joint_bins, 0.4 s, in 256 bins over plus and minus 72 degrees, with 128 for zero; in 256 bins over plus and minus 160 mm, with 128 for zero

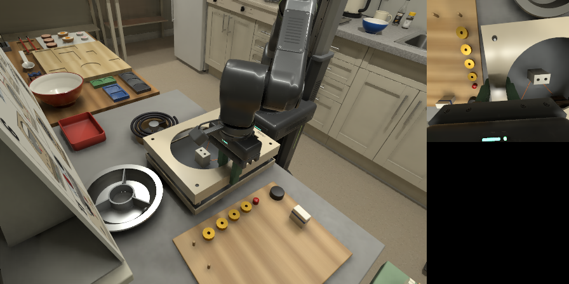R joints -35 40 78 1 62 36, 539 255 922, 0 1 -100, -2 -100 -1, 30. Torso joints 414. Base. Camera 841 507 1345, -53 -55 -65, -76 65 8

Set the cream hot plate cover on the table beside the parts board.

123 125 118 128 141 110 46 128 128 128 128
